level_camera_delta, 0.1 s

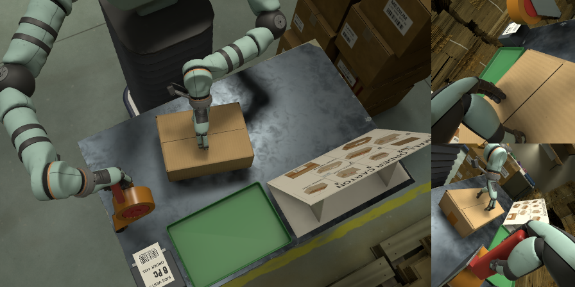R -224 1011 295, 2 100 -4, 93 0 38, 16, tips 13 26 104, 15 54 105, 3 54 105. L -21 1176 502, 0 100 -1, -20 1 98, 60, tips 13 -4 104, 17 -75 106, 4 -77 105. Base. Camera 2092, 2 93 37, 100 -2 0

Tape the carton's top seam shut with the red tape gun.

R497483512503500497485t502532484i502476490m501488495 L500507501500500500502t500500500i500498500m500500500 B500500500
